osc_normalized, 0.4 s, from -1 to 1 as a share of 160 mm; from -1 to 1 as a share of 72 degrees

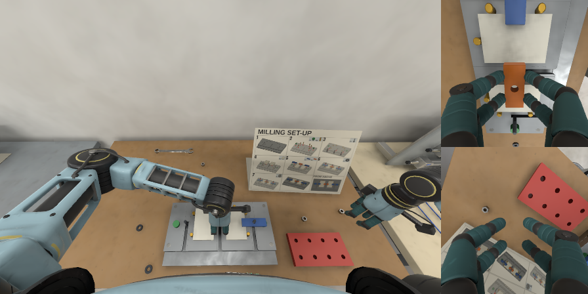R 272 -450 158, 0 0 -100, -57 82 0, 22, tips 19 -19 131, 19 19 131, -19 19 131, -19 -19 131. L 271 1 102, 1 0 -100, -100 0 -1, 23, tips 19 20 130, 19 -20 131, -19 -20 130, -19 20 131. Base. Head 0 50. Camera 130 -3 668, 64 0 -76, 0 -100 0

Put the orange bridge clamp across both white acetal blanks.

[0.000, 0.000, 0.000, 0.000, 0.000, 0.000, 0.60, 0.000, 0.000, 0.000, 0.000, 0.000, 0.000, 0.000, 0.000, 0.000, 0.000, 0.000, 0.000, -0.007, -0.005, -0.018, 0.000, 0.000, 0.000, 0.85, 0.000, 0.000, 0.000, 0.000, 0.000, 0.000, 0.000, 0.000, 0.000, 0.000, 0.000, 0.000, 0.000, 0.000, 0.000, 0.000, 0.000]
